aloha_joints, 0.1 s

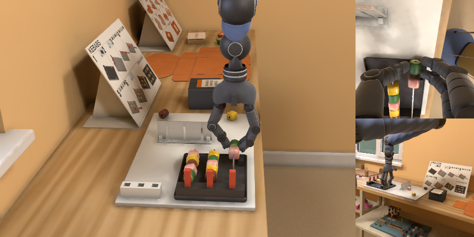R joints 106 12 -112 124 -66 2 2, 533 70 63, 0 1 -100, -95 -30 0, 21, tips 0 -22 176, 15 22 178, -15 22 178. Torso joints 711. Base. Camera 147 1182 651, 41 -82 -40, -90 -43 -4
[1.842, 0.203, -1.952, 2.156, -1.153, 0.042, 0.034, 0.14, 0.000, -0.022, 0.176, 0.015, 0.022, 0.178, -0.015, 0.022, 0.178, 0.711, 0.000, 0.000, 0.000]

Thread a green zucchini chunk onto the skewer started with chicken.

[1.842, 0.201, -1.952, 2.154, -1.152, 0.043, 0.021, 0.04, 0.000, -0.010, 0.172, 0.015, 0.012, 0.175, -0.015, 0.012, 0.175, 0.711, 0.000, 0.000, 0.000]
